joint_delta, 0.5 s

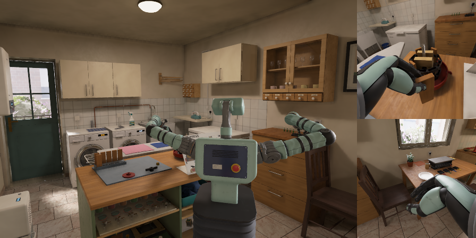R joints 43 105 -14 110 92 -106 164, 505 -517 1171, 68 -2 -73, -3 -100 0, 16, tips 13 25 104, 18 54 106, 3 54 105. L joints 83 93 -70 62 159 -74 17, 568 481 1106, 1 -57 -82, -100 -3 1, 7, tips 13 -28 105, 19 -48 106, 3 -49 105. Torso joints 219. Base. Camera -1182 -48 1474, 96 25 -12, 25 -97 -1

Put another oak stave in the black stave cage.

R497507502504503503503499i500500500 L498504501503503501498493t502486496i499509496m500504498 B572431506
